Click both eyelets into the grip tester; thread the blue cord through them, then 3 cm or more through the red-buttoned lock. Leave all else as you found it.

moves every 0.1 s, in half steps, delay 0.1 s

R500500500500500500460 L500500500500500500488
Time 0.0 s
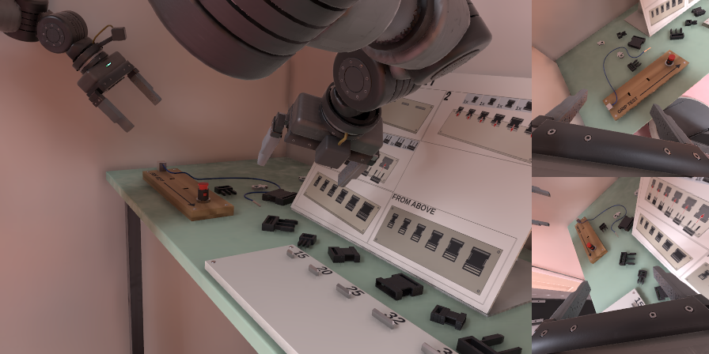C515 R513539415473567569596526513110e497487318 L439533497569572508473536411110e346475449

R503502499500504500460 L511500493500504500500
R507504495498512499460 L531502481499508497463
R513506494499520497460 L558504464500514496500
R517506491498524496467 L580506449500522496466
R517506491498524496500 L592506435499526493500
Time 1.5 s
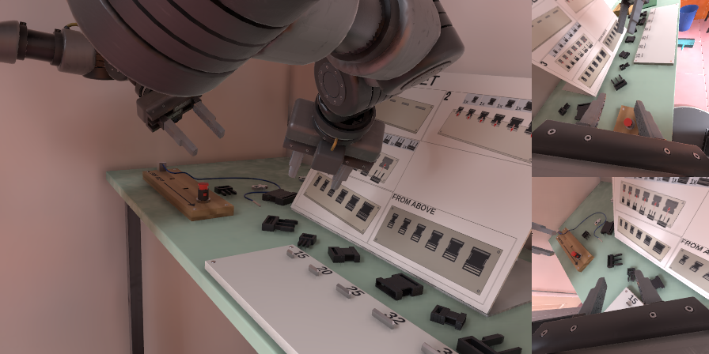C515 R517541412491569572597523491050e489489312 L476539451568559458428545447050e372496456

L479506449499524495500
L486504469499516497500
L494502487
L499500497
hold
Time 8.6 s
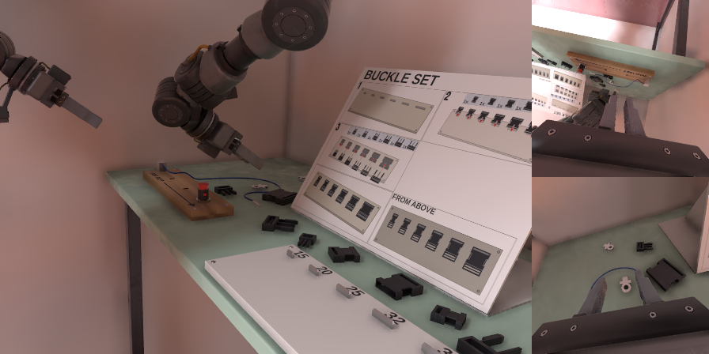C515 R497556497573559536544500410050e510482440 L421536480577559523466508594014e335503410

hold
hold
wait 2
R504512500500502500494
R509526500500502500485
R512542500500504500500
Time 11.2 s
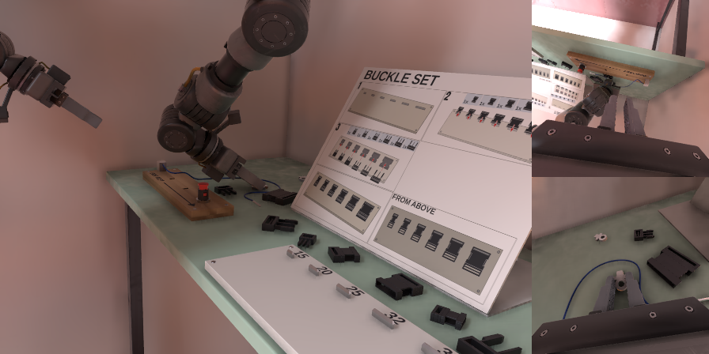C515 R499568498574559533541500409020e503485441 L421536480578559523466508594014e335503410

R498434499 L541522544510506519500e553514540
R496424495502502501500 L546526549510508522500e560512544
R491438492509506512500 L541522544510506519500
R486460492518510522500 L530518533512510519500
R483478490521512528500 L515510518535534520500
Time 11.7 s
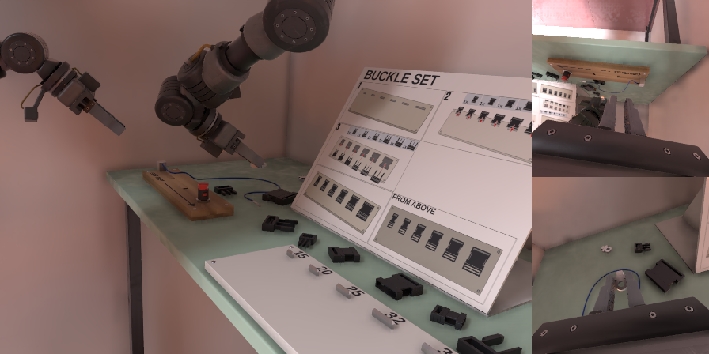C515 R498555497572560534540503408020e512482438 L430541490570568524470497595014e346505419

R481484489523512529500 L505504507561562523500
R479486488522512531500 L499500502575576526500
R475488488522512531500 L497500501578580528500
R474492485522512531500 L500498500578580528500
R474494485522512531500 L502500501573578525500e457494556
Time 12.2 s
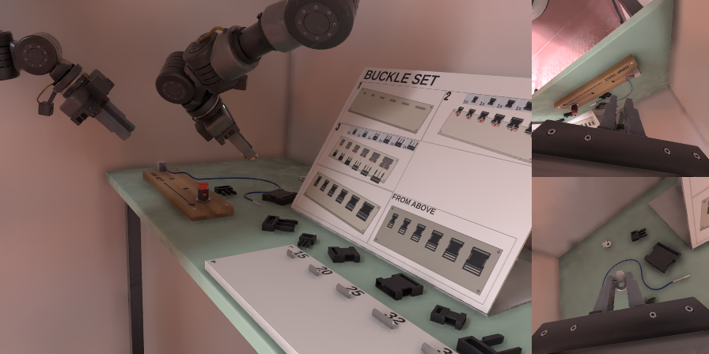C515 R493550494559571539526529408020e519481432 L432542493567570525522450584014e337506431

R476496486519514531500 L514506512550554522500
R477498487515516534500 L525516528526528519500
R479500488511518534500 L538522542510512519500
R480502486511518534500 L546526549508508523500
R479502488511518534500 L541522544507508520500
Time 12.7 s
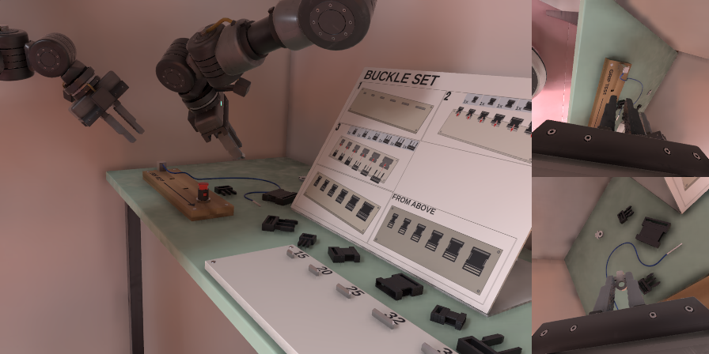C515 R487549491543579543503547412020e524482424 L436545497563574524561434544014e337505445

R477500487511518534500 L531518534505506515500
R476500486511518534500 L514510520
R476500486511518534500 L504502505501500503500
R476502486511516534500
R476502486511518534500
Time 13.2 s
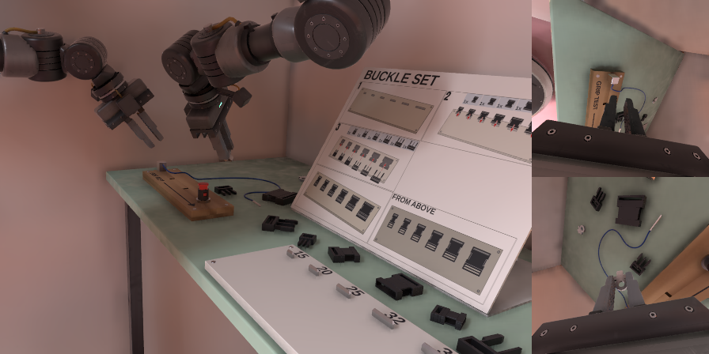C515 R481549487526585545474551418020e522489410 L443549505556579525570439538014e346504454

R476502489511518534500 L500500500
R478502490511518534500
R480504491511518534500
R480502491511518534500
R477504487506518533500
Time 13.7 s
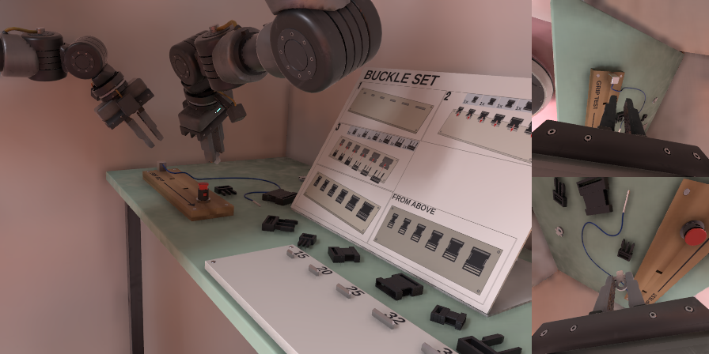C515 R475550484508586550448546428020e515495393 L443549505555579525570439539014e346504454

R473508482501518535500
R473512482498518536500
R473514482496518535500
R473514482495518536500
R475514483495516536500
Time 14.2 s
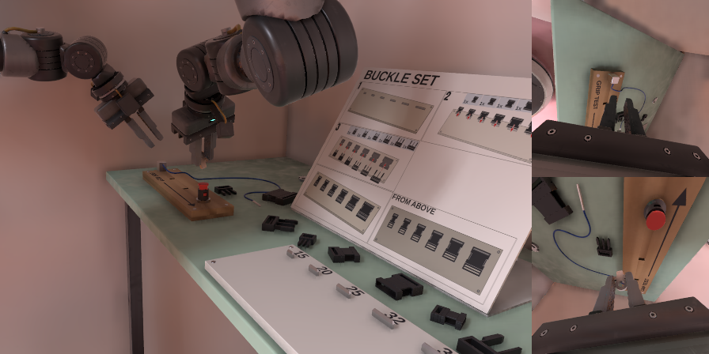C515 R469552481490585552426528439020e506499383 L443549505555579525569439539014e346504454

R477514487496516535500
R479512488497514530500
R484508491498512524500
R490506494497508517500
R493504496
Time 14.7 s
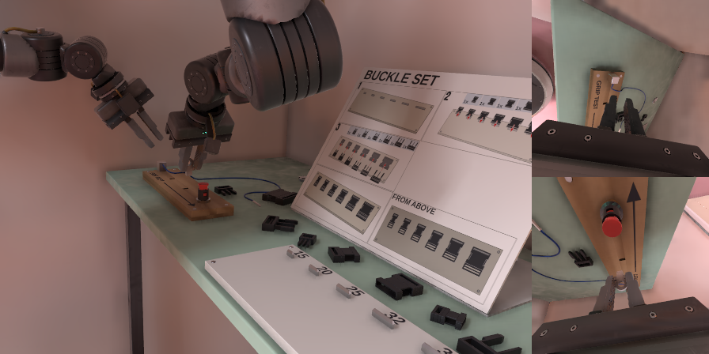C515 R464555477474582551414504450020e503500379 L443549505555579525570439539014e346504454

R498502499501502503500
R500500500
hold
hold
hold
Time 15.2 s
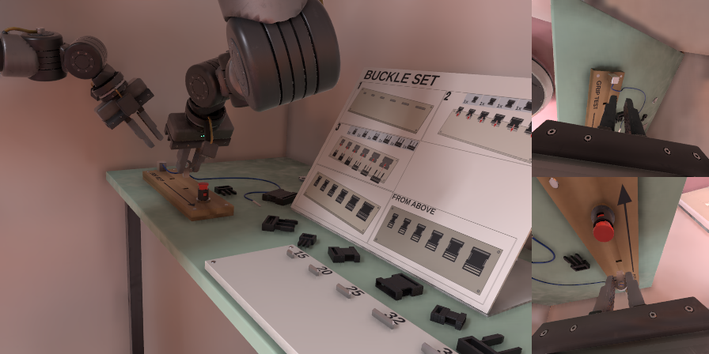C515 R463556477472581552413500451020e502500378 L443549505555579525570439539014e346504454

hold
R500510500
R499518497
R500524496
R499522497498502499500
R498518499
R498514499
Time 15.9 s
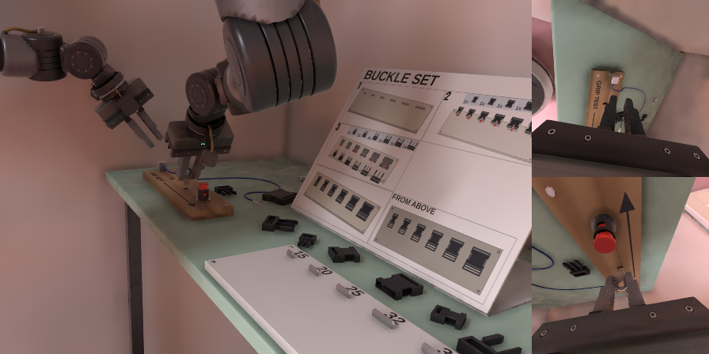C515 R463560476472581551412500452020e501500378 L443549505555579525570439539014e346504454

R500512500
R501512498
R500508500
hold
R500500500
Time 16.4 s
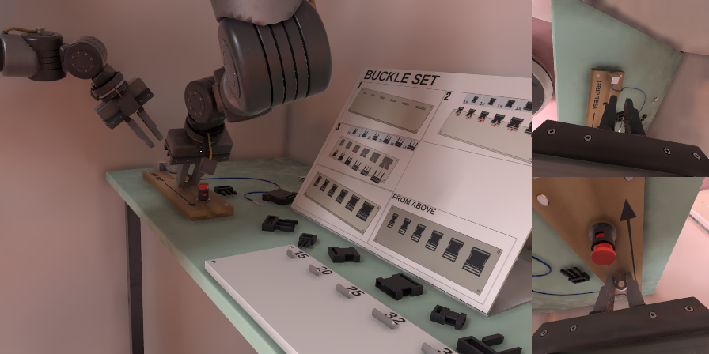C515 R463563476472581551412500452020e500500378 L443549505555579525570439539014e346504454

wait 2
R500504500
R500510500
R499514502
R500516500
R500520500
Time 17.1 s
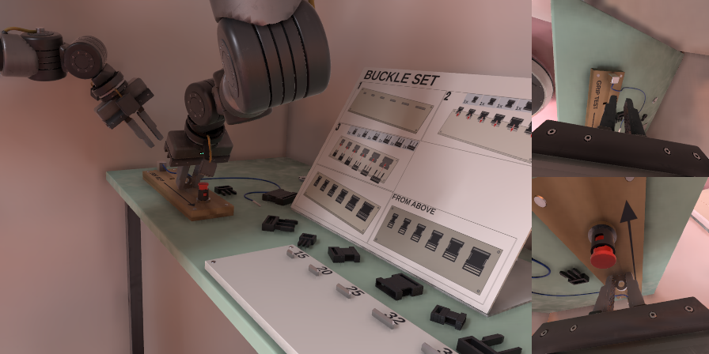C515 R463564476472581552412500452020e500500378 L443549504555579525569439539014e346504454

R499524502498500499500
hold
R499524502
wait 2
R500516500
R500508500
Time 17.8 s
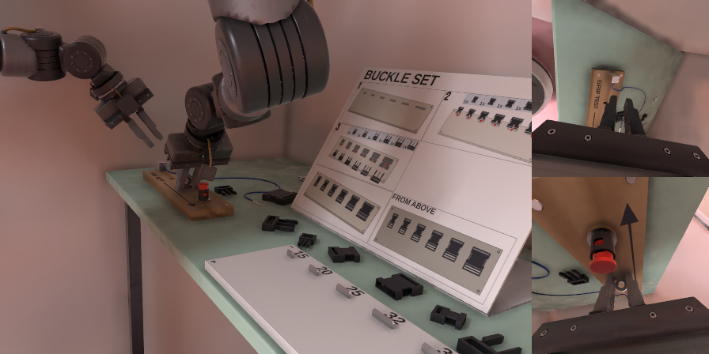C515 R463564476471579554412501452020e500500377 L443549504555579525569439538014e346504454

R500502500
R500496500
hold
hold
hold
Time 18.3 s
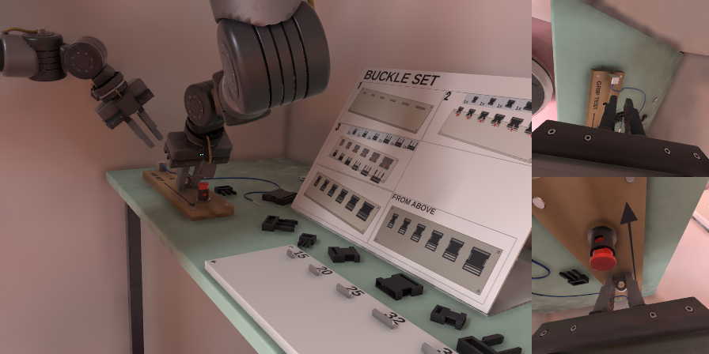C515 R463564476472581551412501452020e500501378 L443549505555579525570439539014e346504454

L500500500
hold
hold
hold
R499498502500500500512
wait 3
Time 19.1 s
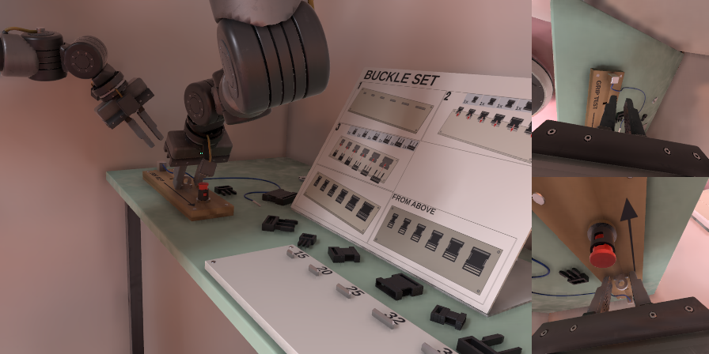C515 R463564477472581551412500452032e500501378 L443549505555579525569439539014e346504454

R501500498
R503480495
R506458497501500498503
R525444517504500493500
R548446541510500487508
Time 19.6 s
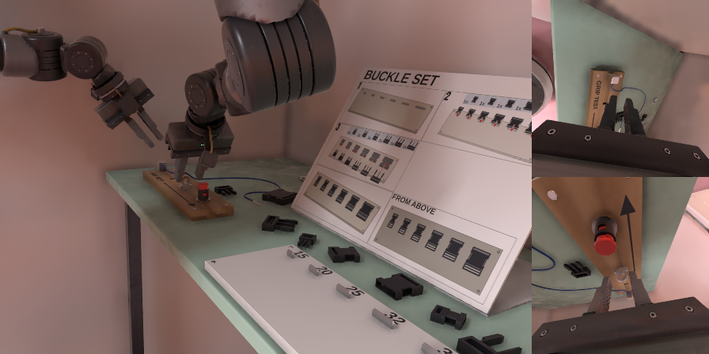C515 R464558476473581552412502452032e501500377 L443549505555579525569439539014e346504454

R572460568513500482500
R584478583516500477505
R588486592517500475500
R587488589515500474504
R581486583514500476500
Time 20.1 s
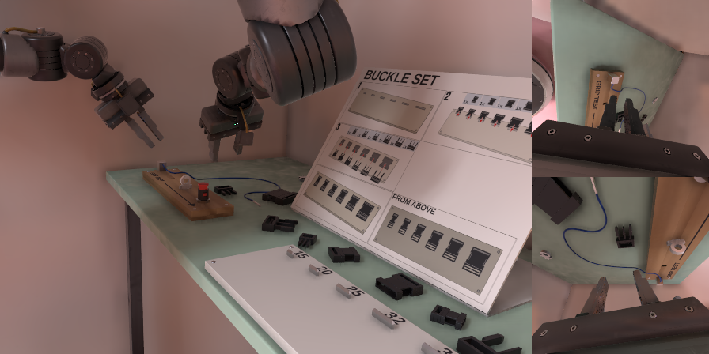C515 R483551495487578561415523453049e508498387 L443549505555579525570439539014e346504454

R571488573515500478500
R556492555512502484500
R542494540509496484500
R520496521505472466500
R508498507503448446500
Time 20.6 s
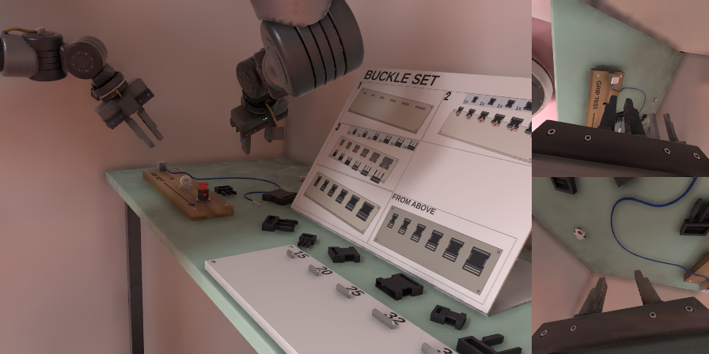C515 R497549510498573569421541454049e512497397 L443549505555579525570439539014e346504454

R500500500501432434500
R500500500500428431500
R500500500501430434500
R500500500501430434500
R500498500501430434500
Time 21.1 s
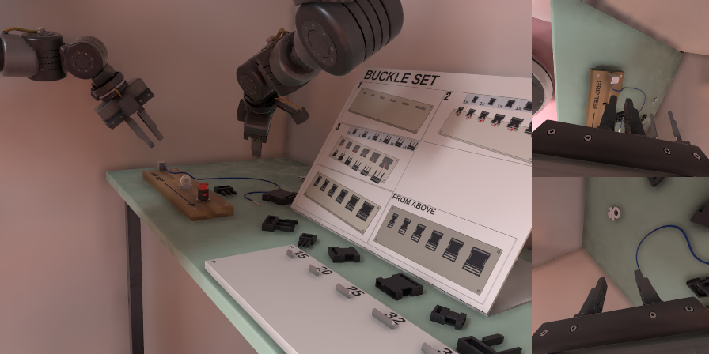C515 R498549510500572569491569428049e523489402 L443549505555579525570439539014e346504454

R500498500500428431500
R500500500500428431500
R498500499501430434500
R498500499501428434500
R502500501500434436500
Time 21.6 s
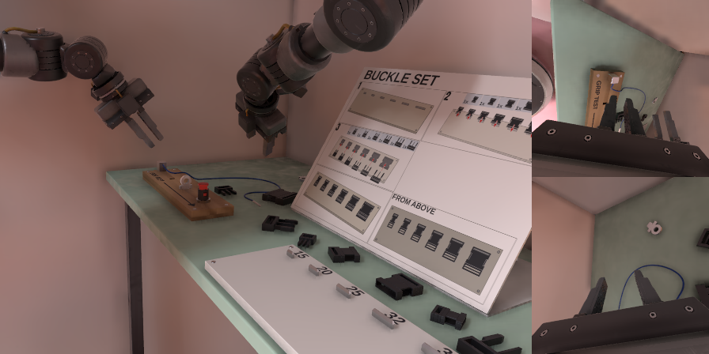C515 R498549510500572569569550448049e532482408 L443549505555579525570439539014e346504454

R514504503502456453500
R529508505504484472500
R548512509508498477500
R562516512512502475500
R571518513513502473500
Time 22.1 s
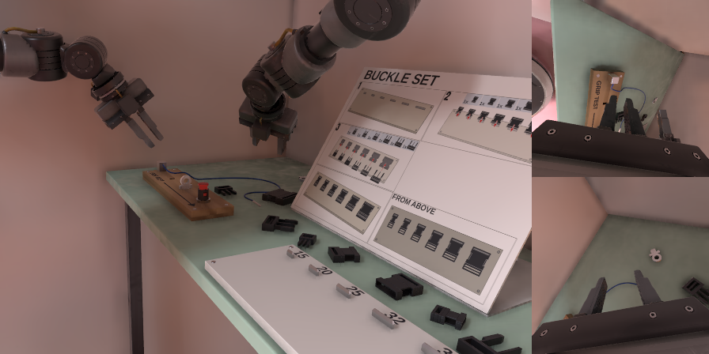C515 R505550512507569572593523470049e535478411 L443549505555579525570439539014e346504454

R573520514512504470500
R568518514511504472500
R559516510509504475500
R546510508506502481500
R534508505506502485500
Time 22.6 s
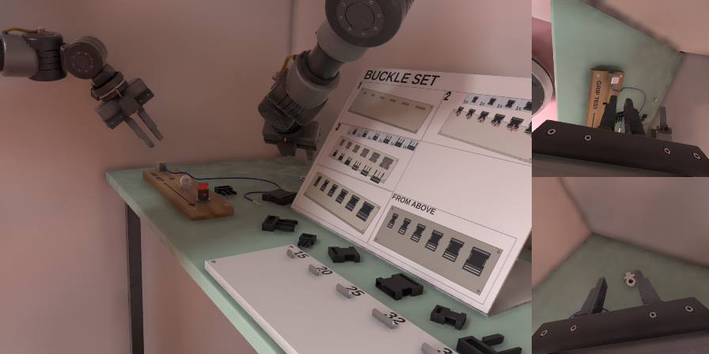C515 R521555515523559578595504469049e532480412 L443549505555579525570439539014e346504454

R519504504
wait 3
R500500500
hold
hold
R500512504500500500496
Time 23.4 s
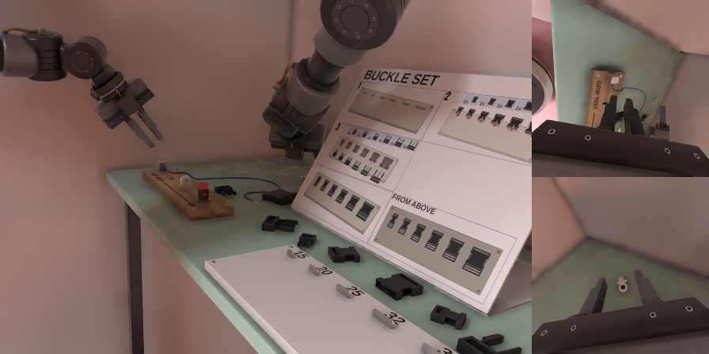C515 R525556516526556579595500468049e530481413 L443549505555579525570439539014e346504454

R501526510498502499486
R500540516
R499548518
R500542512
R500530504
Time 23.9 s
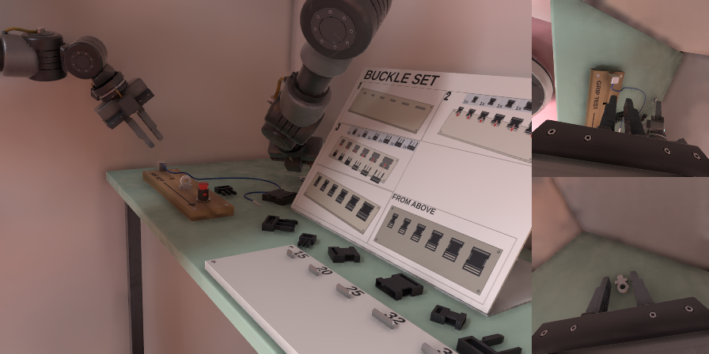C515 R525564519527556578595500468035e525485417 L443549505555579525570439539014e346504454

R500522500
R498518499
R500510500
hold
hold
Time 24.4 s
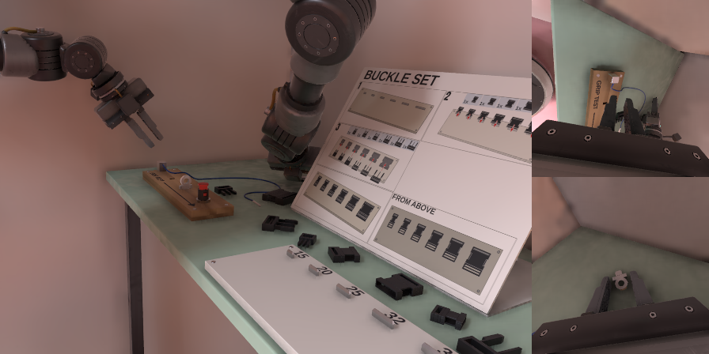C515 R525568519527556578595500467035e520487419 L443549504555579525569439539014e346504454

hold
R500504500500500500465
hold
hold
hold
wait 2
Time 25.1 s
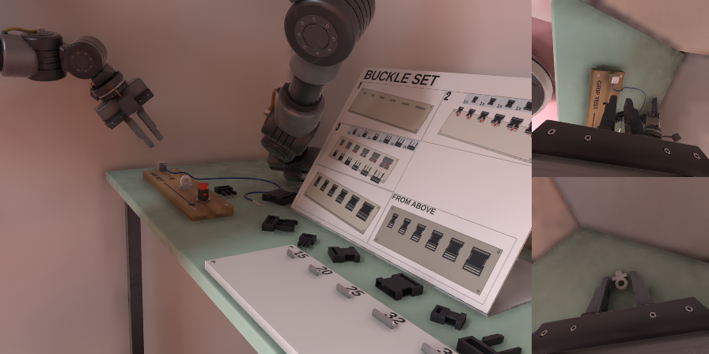C515 R525568519527555579595500467035e520487419 L443549505555579525569439539014e346504454

hold
hold
hold
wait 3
R502490501
R502474501
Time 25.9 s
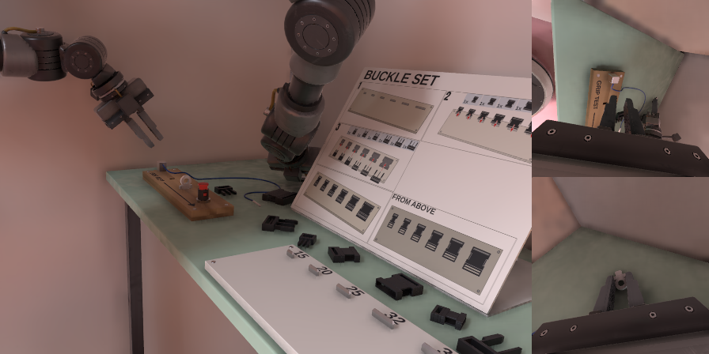C515 R525568519527555579595500467020e520487419 L443549504555579525569439539014e346504454

R501448503
R500434504
R502430520
R507436541
R508452555
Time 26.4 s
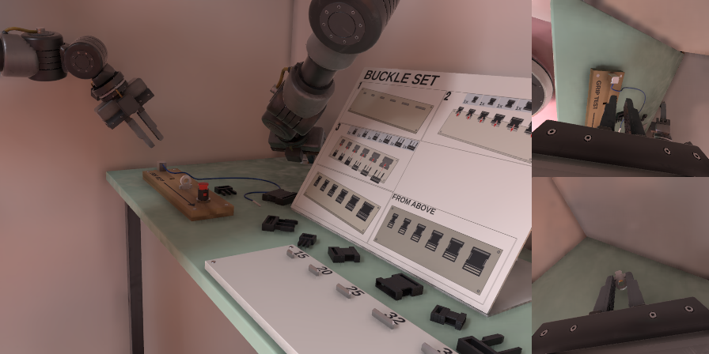C515 R525556520527556578594500467020e528482417 L443549505555579525569439539014e346504454

R510466559
R509480549
R507486536501504505500
R502492520512524532500
R501496505522546563500
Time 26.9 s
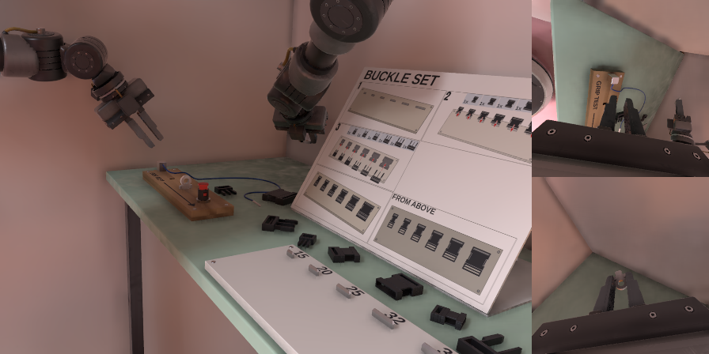C515 R527548533527556578594501467020e528479425 L443549505555579525569439539014e346504454

R498500499527558582500
R500498500529562586500
R500500500532562585500
R500500500530562584500
R499500497529562586500
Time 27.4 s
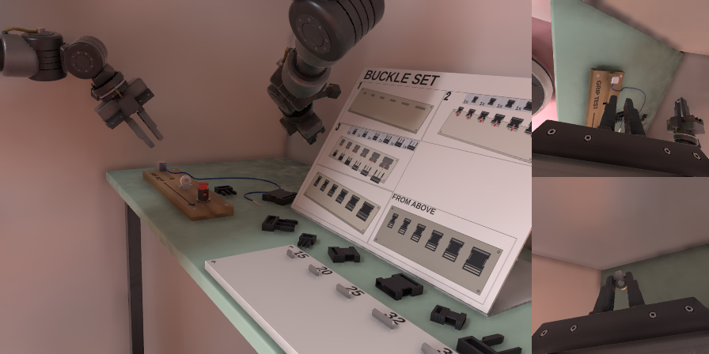C515 R527548534527556578549562439020e521486420 L443549505555579525570439539014e346504454

R500500500529560586500
R500500500530560584500
R500500500530562584500
R498500499530562584500
R497500498526556579500
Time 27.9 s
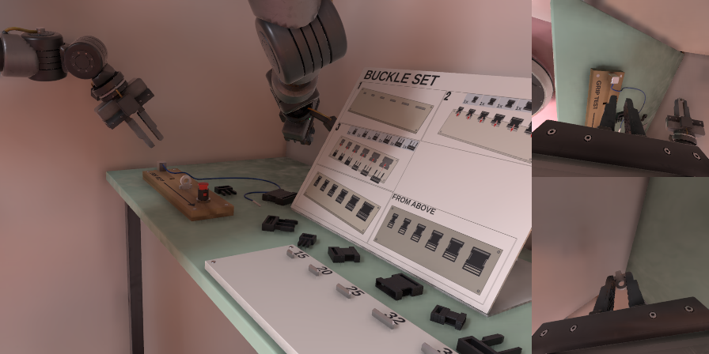C515 R528548534527556578461581456020e508495416 L443549505555579525570439539014e346504454

R483498490514536556500
R464494482501512531500
R440492468492498518500
R423486458488492521500
R406486451486492524500
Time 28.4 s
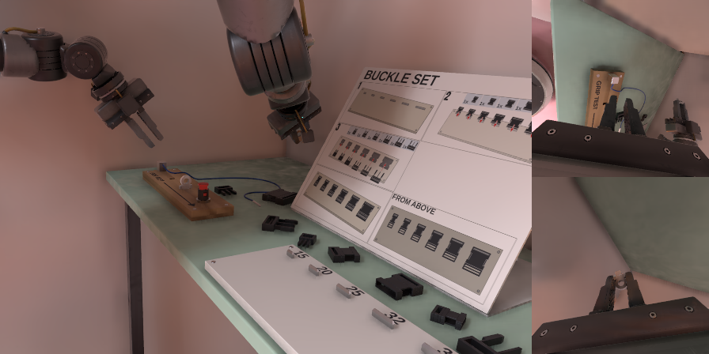C515 R521547530522561577421557478020e500499412 L443549505555579525570439539014e346504454

R398486449484490528500
R398492449484490528500
R399498447484490528500
R397506446482490527500
R397512446482490527500
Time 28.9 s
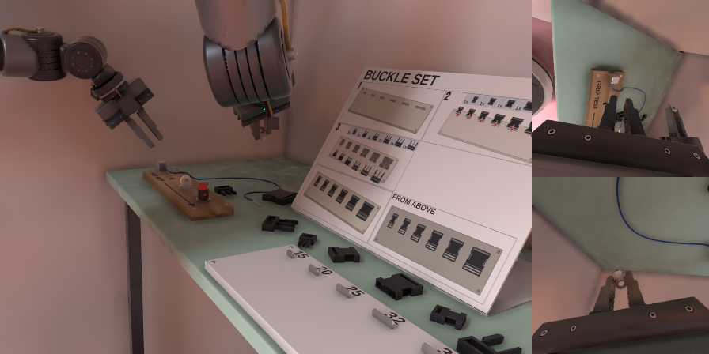C515 R497544517501573569412534466020e492503403 L443549505555579525569439539014e346504454

R397518446481490526500
R399524447481492526500
R399530447481492526500
R402534449481492526500
R409532453483492522500e452502500
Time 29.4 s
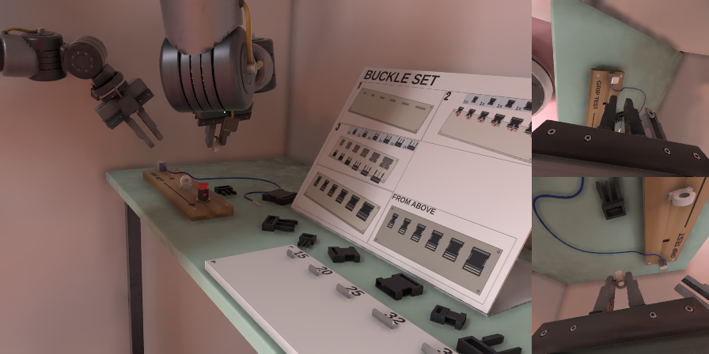C515 R472549504480580556410508457020e480505399 L443549505555579525569439539014e346504454

R424526459485494519500e458502501
R442520469487494515500e469500501
R460516477491496511500
R477508487
R491504495
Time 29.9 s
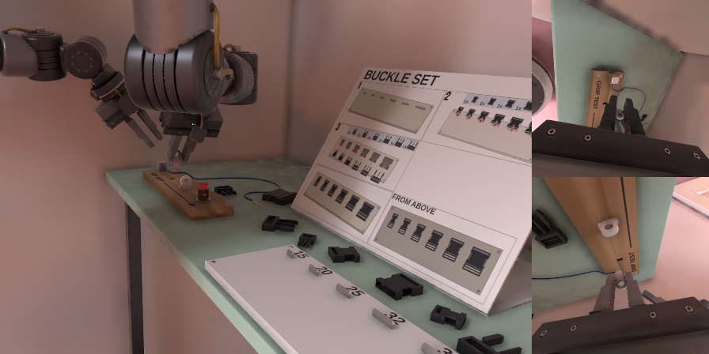C515 R454555495465582545413489452020e471506399 L443549505555579525569439539014e346504454

hold
hold
R500500500
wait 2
R501510498
R501520498498498499500
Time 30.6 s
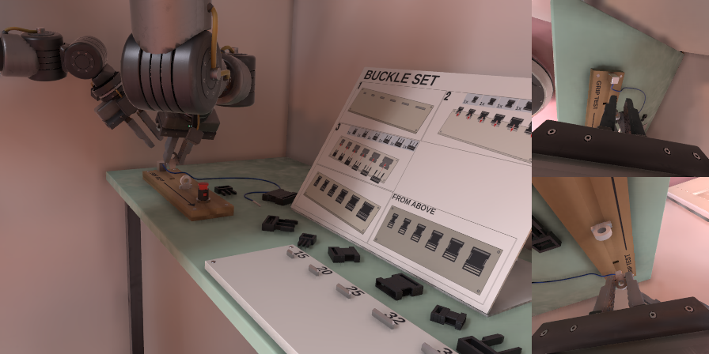C515 R453556494464582545413488452020e471506398 L443549505555579525569439539014e346504454

R501524498
R501520498
R501518498
R501514498
R500512500
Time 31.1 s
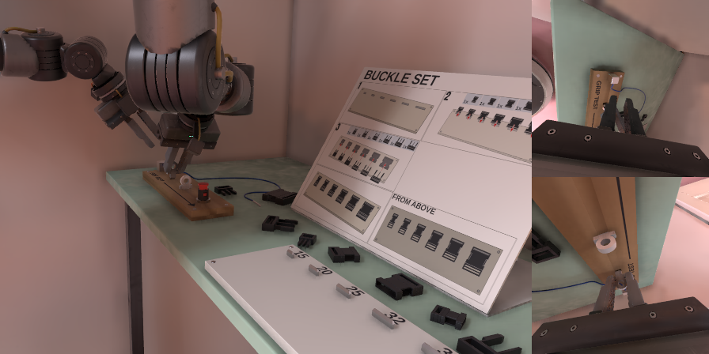C515 R454561493464583544413488452020e472506398 L443549505555579525570439539014e346504454

R500512500
hold
hold
hold
R500508500
R500516500
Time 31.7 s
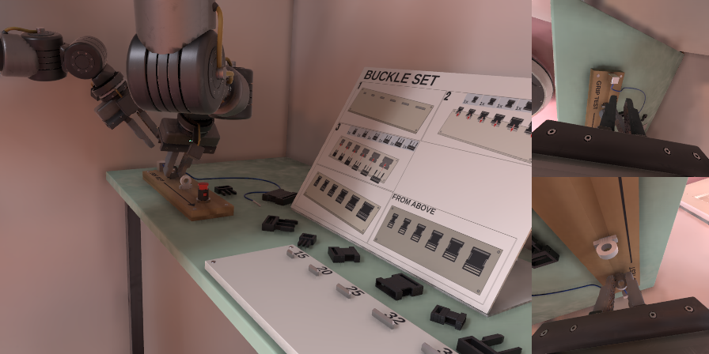C515 R453563493464583544413488452020e472506398 L443549505555579525569439539014e346504454

R500520500
R501524498
R501526498
hold
hold
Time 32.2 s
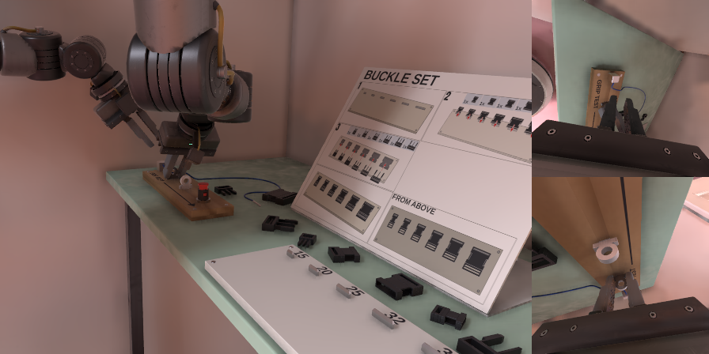C515 R453564494463581546414488451020e473506397 L443548504556579525569439538014e346503454

hold
R503522499494502499500
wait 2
R503516499
R501508498
R501502498
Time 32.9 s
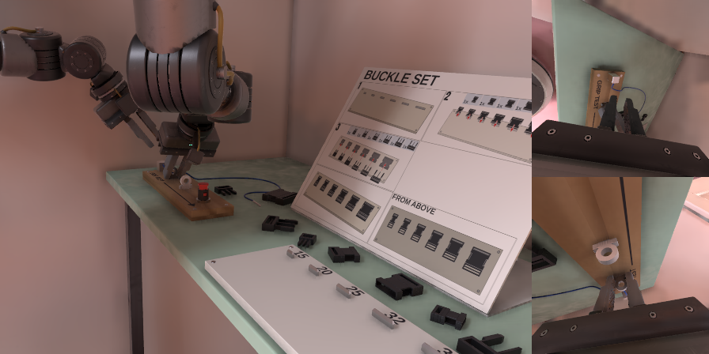C515 R453564494463581545413488452019e473506397 L443549504555579525569439539014e346504454

R501498498
R501496498
hold
hold
R500498500
R500500500500500500512
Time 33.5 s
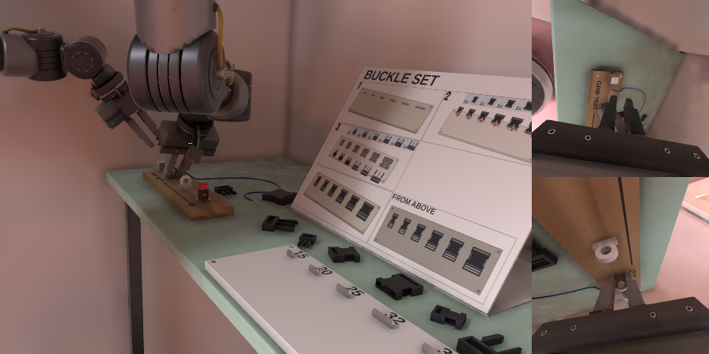C515 R453564494464583544413487452020e472506398 L443549505555579525569439539014e346504454

hold
hold
hold
R502500501
R503486499
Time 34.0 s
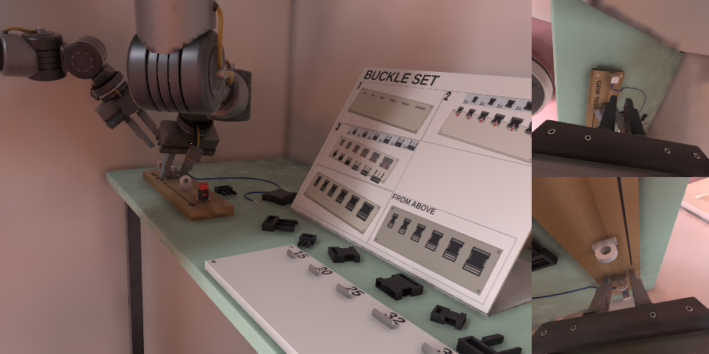C515 R453564493464583544413487452031e473506398 L443549505555579525569439539014e346504454

R504470498
R502454497
R503448495
R502452497
R501464498502494497500e493500512
